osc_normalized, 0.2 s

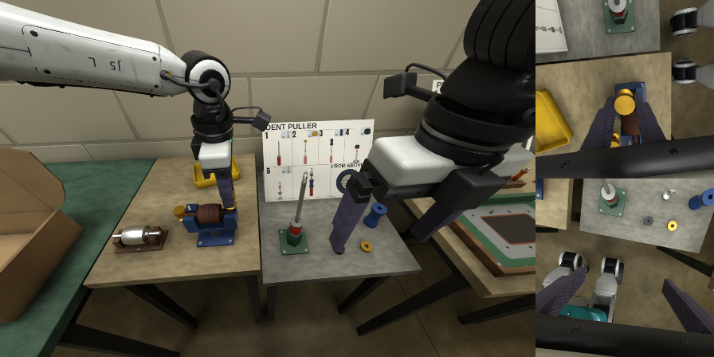R 280 -200 214, 0 0 -100, 0 -100 0, 128. L 458 48 140, 0 1 -100, -100 -1 0, 31. Base. Camera 152 -10 475, 73 -9 -68, -12 -99 0

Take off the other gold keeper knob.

[0.000, 0.000, 0.000, 0.000, 0.000, 0.000, -1.00, -0.001, 0.004, 0.019, -0.001, -0.001, 0.030, 0.72, 0.000, 0.000, 0.000]
